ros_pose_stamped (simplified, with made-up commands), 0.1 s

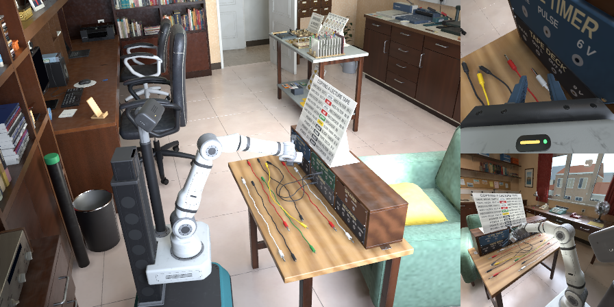R 635 259 821, 29 69 -67, 92 -38 0, 37. Camera 257 -1567 1862, 3 88 -47, 100 -7 -7
pose: {position: {x: 0.6347, y: 0.2588, z: 0.8206}, orientation: {x: -0.758, y: -0.508, z: -0.340, w: 0.227}}
gripper: {position: 0.0371}

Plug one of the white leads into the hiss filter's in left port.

pose: {position: {x: 0.6371, y: 0.2607, z: 0.8160}, orientation: {x: -0.759, y: -0.506, z: -0.341, w: 0.226}}
gripper: {position: 0.0331}
